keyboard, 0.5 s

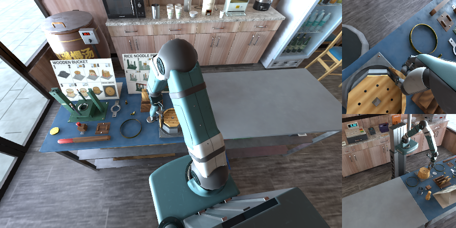R -47 726 475, 60 80 9, -79 60 -13, 4, tips 20 59 115, 23 76 98, 4 79 103. Base. Head -19 56. Camera 835, 0 83 56, 100 0 0

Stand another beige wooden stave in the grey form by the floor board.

> d14 f6 w1 x4
